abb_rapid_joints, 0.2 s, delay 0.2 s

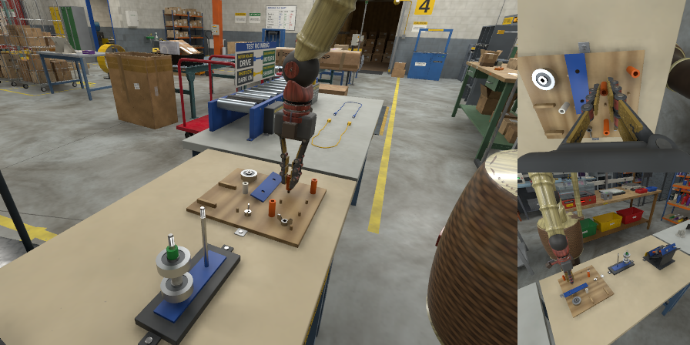R joints -9 23 38 93 0 25 -102, 556 82 46, 1 0 -100, -94 -34 -1, 13. Torso joints 329. Base. Camera 145 611 396, 63 -63 -45, -70 -72 3
MoveAbsJ [-8.7,22.8,38.0,92.8,0.3,25.3,-101.7], vmax, fine, tool0;
g_MoveTo 13.4;
Set_torso [328.7];
Set_base [0.0,0.0,0.0];

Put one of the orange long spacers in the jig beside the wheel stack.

MoveAbsJ [-11.2,15.7,34.9,96.1,0.2,32.3,-99.0], vmax, fine, tool0;
g_MoveTo 8.8;
Set_base [-0.1,0.1,0.0];
